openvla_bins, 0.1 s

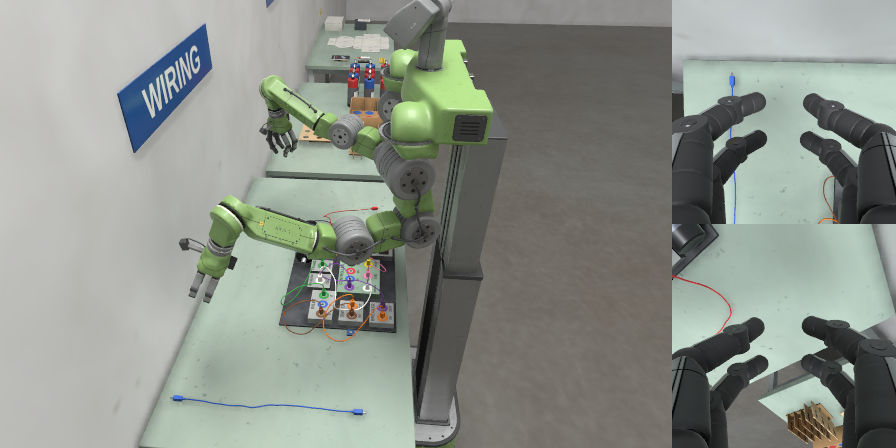R -199 -283 1795, 8 73 67, -80 -36 48, 30, tips 18 -23 147, 18 23 147, -18 23 147, -18 -23 147. L -335 164 1197, -40 72 57, 9 -59 81, 30, tips 18 23 147, 18 -23 147, -18 -23 147, -18 23 146. Base. Camera 1925, 0 -81 -59

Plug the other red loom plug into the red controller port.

139 127 134 136 115 113 61 128 128 128 128 128 128 128 128 128 128 128 128 128 128 128 128 128 128 60 128 128 128 128 128 128 128 128 128 128 128 128 128 128 128
